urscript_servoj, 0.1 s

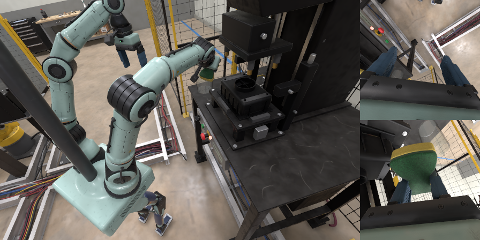R joints 41 3 35 87 2 39 -16, 506 -302 262, 73 18 -66, -5 98 21, 40. L joints -65 31 -25 48 -6 114 40, 292 -56 342, 0 0 -100, 0 100 0, 94. Torso joints 331. Camera -156 -587 628, 57 45 -69, 50 -85 -14
servoj([0.7153, 0.0589, 0.6124, 1.5109, 0.0404, 0.6786, -0.2731]) # right
rq_move(146) # right
servoj([-1.1373, 0.5346, -0.4289, 0.8315, -0.1094, 1.9893, 0.6934]) # left
rq_move(0) # left
set_torso([0.331])

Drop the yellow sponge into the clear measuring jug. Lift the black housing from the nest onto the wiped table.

servoj([0.6163, 0.2007, 0.6516, 1.5048, -0.0544, 0.4408, -0.3134]) # right
rq_move(153) # right
